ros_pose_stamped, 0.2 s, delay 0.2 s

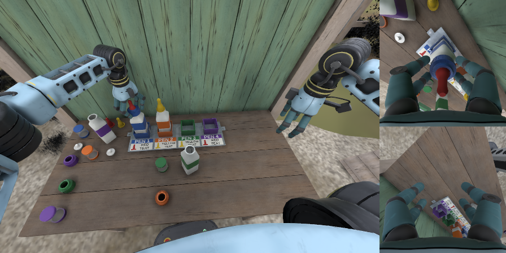R 345 -411 240, 0 1 -100, -73 68 0, 67, tips 19 -42 131, 19 42 131, -19 42 131, -19 -42 131. L 601 112 178, 0 0 -100, 64 -77 0, 46, tips 19 31 131, 19 -31 131, -19 -31 131, -19 30 131. Base. Camera 127 -20 614, 60 -14 -79, -24 -97 0
right_pose: {position: {x: 0.3446, y: -0.4109, z: 0.2397}, orientation: {x: -0.397, y: 0.918, z: 0.002, w: 0.002}}
right_gripper: {position: 0.0674}
right_thumb: {thumb_x: 0.0186, thumb_y: -0.0418, thumb_z: 0.1310}
right_index: {index_x: 0.0186, index_y: 0.0418, index_z: 0.1311}
right_middle: {middle_x: -0.0186, middle_y: 0.0418, middle_z: 0.1311}
right_ring: {ring_x: -0.0186, ring_y: -0.0419, ring_z: 0.1310}
left_pose: {position: {x: 0.6008, y: 0.1120, z: 0.1780}, orientation: {x: 0.940, y: 0.341, z: 0.000, w: 0.001}}
left_gripper: {position: 0.0456}
left_thumb: {thumb_x: 0.0187, thumb_y: 0.0310, thumb_z: 0.1307}
left_index: {index_x: 0.0186, index_y: -0.0309, index_z: 0.1312}
left_middle: {middle_x: -0.0186, middle_y: -0.0307, middle_z: 0.1308}
left_ring: {ring_x: -0.0186, ring_y: 0.0303, ring_z: 0.1306}
base: {forward: 0.0000, left: 0.0000, turn_left: 0.000}

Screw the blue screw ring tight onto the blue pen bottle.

right_pose: {position: {x: 0.3447, y: -0.4108, z: 0.2397}, orientation: {x: -0.397, y: 0.918, z: 0.002, w: 0.002}}
right_gripper: {position: 0.0681}
right_thumb: {thumb_x: 0.0186, thumb_y: -0.0425, thumb_z: 0.1311}
right_index: {index_x: 0.0186, index_y: 0.0422, index_z: 0.1311}
right_middle: {middle_x: -0.0186, middle_y: 0.0422, middle_z: 0.1311}
right_ring: {ring_x: -0.0186, ring_y: -0.0422, ring_z: 0.1310}
left_pose: {position: {x: 0.6002, y: 0.1123, z: 0.1775}, orientation: {x: 0.638, y: 0.770, z: 0.000, w: 0.000}}
left_gripper: {position: 0.0464}
left_thumb: {thumb_x: 0.0187, thumb_y: 0.0312, thumb_z: 0.1308}
left_index: {index_x: 0.0186, index_y: -0.0312, index_z: 0.1312}
left_middle: {middle_x: -0.0186, middle_y: -0.0314, middle_z: 0.1309}
left_ring: {ring_x: -0.0186, ring_y: 0.0306, ring_z: 0.1307}
base: {forward: 0.0000, left: 0.0001, turn_left: 0.000}
